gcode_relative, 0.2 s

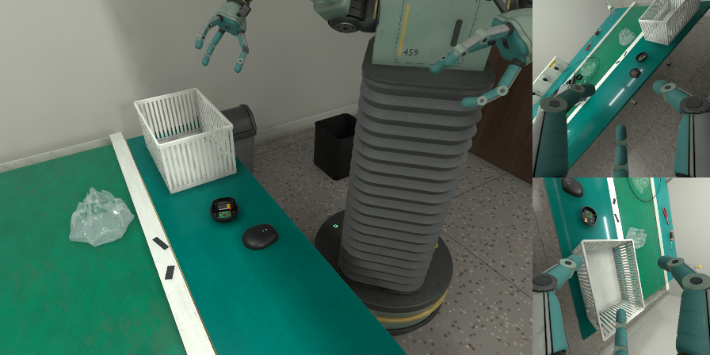R 224 -541 313, 69 -21 -69, 6 -94 35, 117, tips 0 -68 147, 57 32 147, -57 32 147. L 423 15 380, 34 -77 -55, -93 -36 -7, 90, tips 0 59 149, 43 -25 148, -43 -25 148. Camera 1107 -109 625, -76 -26 -59, -30 95 -3

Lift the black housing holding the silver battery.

T1 G91 G1 X25.5 Y11.3 Z-16.0 A-2.0 B3.5 C7.0 S58.9
T1 M100 (thumb) 0.0 27.4 -0.8
T1 M100 (index) -39.4 -22.1 -4.7
T1 M100 (middle) 39.4 -22.1 -4.7
T2 G91 G1 X5.7 Y-2.1 Z-5.1 A-2.1 B-2.2 C-0.2 S96.3
T2 M100 (thumb) 0.0 0.1 -0.6
T2 M100 (index) 0.3 0.1 0.0
T2 M100 (middle) -0.3 0.1 0.0
